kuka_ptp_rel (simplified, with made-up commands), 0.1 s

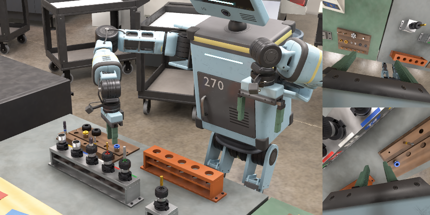R joints 111 53 -118 108 90 -70 77, 431 -284 122, 0 0 -100, -39 -92 0, 39. L joints 130 55 -96 89 -73 107 -144, 457 357 401, -1 -1 -100, 0 -100 1, 110. Torso joints 505. Base. Camera 1644 998 1021, -70 -59 -40, -65 76 0

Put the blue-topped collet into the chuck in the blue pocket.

R: PTP_REL {A1 -0.36, A2 2.64, A3 -0.71, A4 2.32, A5 -1.73, A6 0.37, A7 -3.83}
L: PTP_REL {A1 0.02, A2 0.06, A3 0.01, A4 0.06, A5 0.01, A6 0.01, A7 0.01}
